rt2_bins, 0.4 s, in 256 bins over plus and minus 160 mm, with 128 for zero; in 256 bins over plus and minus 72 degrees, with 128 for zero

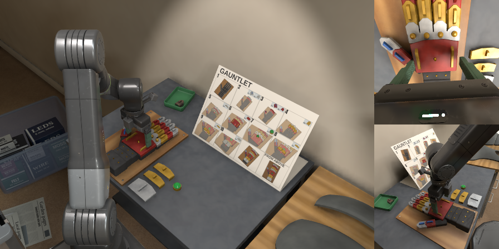R 418 286 70, 1 0 -100, 9 -100 0, 98. Base. Camera -113 -556 1057, 49 53 -69, 73 -68 0

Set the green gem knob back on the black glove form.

0 124 68 135 128 128 146 158 128 128 128
